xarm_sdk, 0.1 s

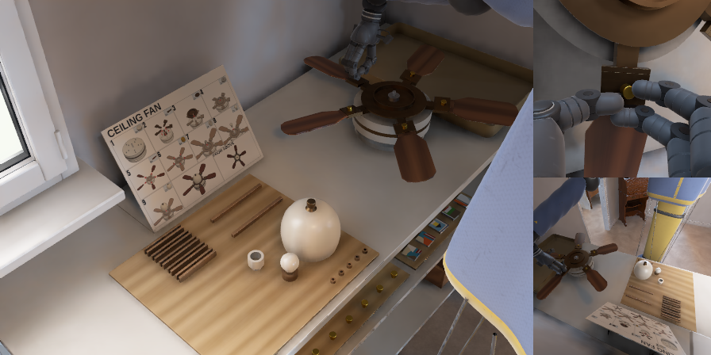R 1019 -382 925, -10 30 -95, -20 93 32, 0, tips 0 -10 156, 15 20 162, -15 -2 154. Base. Camera -250 747 1996, 64 -39 -66, -55 -84 -3
arm.set_servo_cartesian([1018.7, -381.8, 924.7, 161.5, -1.9, -167.2])
arm.set_gripper_position(0)
arm.move_thumb(0.0, -10.0, 155.6)
arm.move_index(15.2, 19.9, 162.3)
arm.move_middle(-15.2, -1.9, 153.6)
base.move(0.0, 0.0, 0.0)

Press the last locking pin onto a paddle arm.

arm.set_servo_cartesian([1017.2, -379.3, 918.1, 166.5, -1.2, -167.5])
arm.move_thumb(0.0, 10.9, 141.2)
arm.move_index(15.2, -10.4, 145.7)
arm.move_middle(-15.2, -9.6, 148.1)
